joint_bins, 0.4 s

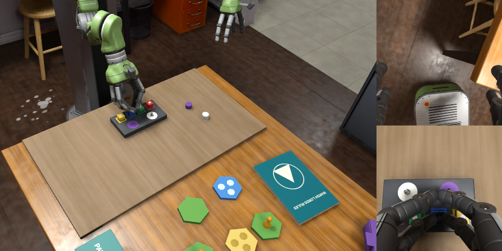R joints 38 -29 59 96 146 122 -145, 429 -429 75, 43 -17 -89, -37 -93 0, 0, tips 18 -8 146, 18 5 146, -18 10 148, -18 -11 148. L joints -7 -18 78 61 135 140 -137, 519 111 99, 19 -16 -97, -6 -99 15, 126, tips 18 74 147, 18 -74 147, -18 -74 147, -18 74 147. Torso joints 591. Camera 929 -1076 832, -29 64 -71, 87 49 7

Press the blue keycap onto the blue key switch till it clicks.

128 128 125 128 130 124 130 1 128 128 128 128 128 128 128 128 128 128 128 128 128 128 128 128 128 128 128 255 128 128 128 128 128 128 128 128 128 128 128 128 128
